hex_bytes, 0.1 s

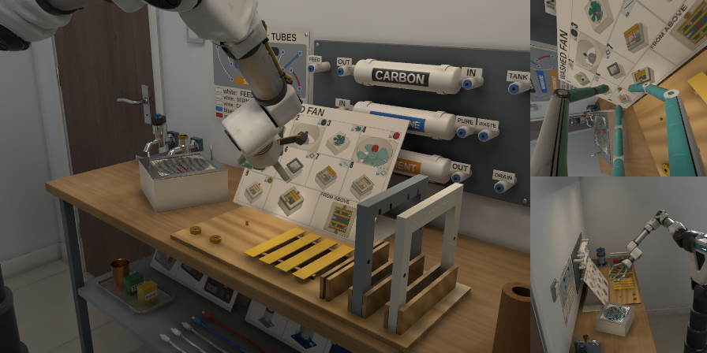R 19 354 1128, 17 50 85, -38 83 -41, 44, tips 0 -28 200, 25 14 200, -25 15 200. Base. Camera 513, 0 32 95, 100 1 0

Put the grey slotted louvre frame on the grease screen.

91A78478B80192193ABF9800800800800800800800800800800800800
